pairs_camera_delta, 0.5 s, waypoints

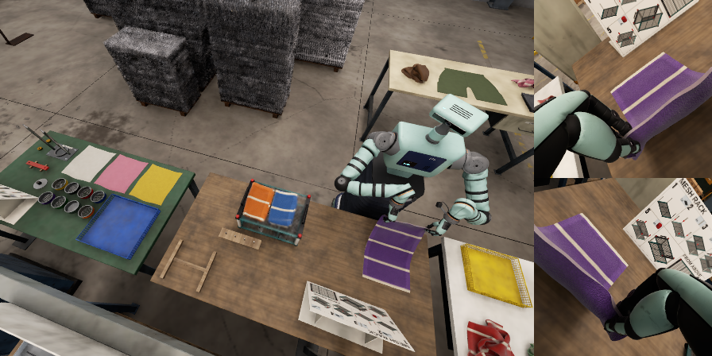R 653 218 1181, 4 35 94, -30 90 -32, 0, tips 14 31 106, 16 43 106, 3 41 105. L 854 273 1150, -16 29 95, 30 -90 32, 0, tips 13 -32 105, 18 -43 106, 2 -39 105. Base. Camera 2125, 2 -53 -85

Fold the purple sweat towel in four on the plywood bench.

R: position x=+9 y=-21 z=+24 rotation rx=+5.0 ry=+1.8 rz=-0.9 thumb thumb_x=+1 thumb_y=+25 thumb_z=-11 index index_x=+0 index_y=-16 index_z=-7 middle middle_x=+1 middle_y=-7 middle_z=-3 | L: position x=+9 y=-21 z=+23 rotation rx=+5.3 ry=+1.8 rz=-0.5 grip=+1 thumb thumb_x=+2 thumb_y=-23 thumb_z=-10 index index_x=-3 index_y=+17 index_z=-8 middle middle_x=+2 middle_y=+7 middle_z=-4
